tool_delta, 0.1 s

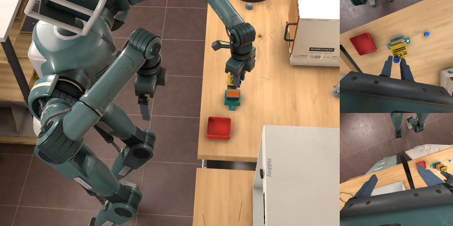R -96 1076 874, 0 100 0, 20 0 98, 110. L 174 1322 1144, 0 100 0, 60 0 80, 22. Base. Camera 1448, -3 79 61, 100 4 0

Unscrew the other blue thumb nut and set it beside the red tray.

R500500500 L500500500500500494490 B500500500
